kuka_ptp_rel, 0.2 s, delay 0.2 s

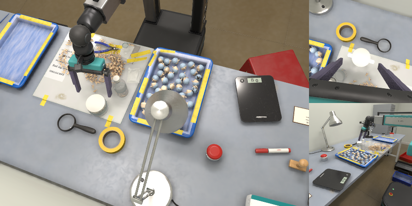R joints 6 90 94 5 -71 165, 750 -51 123, 33 4 -94, 14 -99 0, 128. Torso joints 606. Camera 1086 420 1078, -35 -20 -92, -34 94 -8

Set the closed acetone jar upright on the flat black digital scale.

PTP_REL {A1 -0.26, A2 -2.54, A3 11.1, A4 0.00, A5 2.56, A6 0.06}
